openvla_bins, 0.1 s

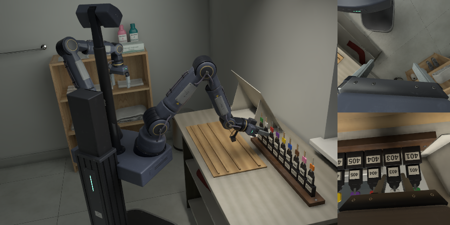R 489 99 1687, 91 27 32, -20 -40 89, 39. L -291 -170 2019, 8 90 42, -84 -17 52, 110. Base. Camera 955, -8 -90 -43

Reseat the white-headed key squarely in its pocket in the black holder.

129 128 127 128 127 130 68 128 128 128 128 128 128 255 128 128 128
